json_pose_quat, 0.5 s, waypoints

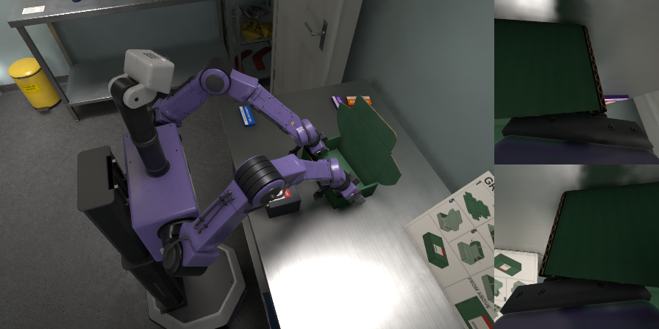R 656 -154 930, 61 -15 -78, -5 97 -22, 30. L 643 88 930, 59 18 -79, -3 98 20, 24. Base. Camera 136 -602 1891, 17 58 -80, 95 -30 -2
{"right": {"position": [0.656, -0.154, 0.930], "rotation": [0.316, -0.059, 0.942, -0.100], "gripper": 0.030}, "left": {"position": [0.643, 0.088, 0.930], "rotation": [0.310, 0.016, 0.945, 0.102], "gripper": 0.024}, "base": [0.000, 0.000, 0.000]}

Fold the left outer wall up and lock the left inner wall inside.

{"right": {"position": [0.646, -0.056, 0.920], "rotation": [0.318, 0.016, 0.939, -0.129]}, "left": {"position": [0.676, 0.192, 0.920], "rotation": [0.330, 0.090, 0.936, 0.086], "gripper": 0.023}, "base": [0.000, 0.000, 0.001]}
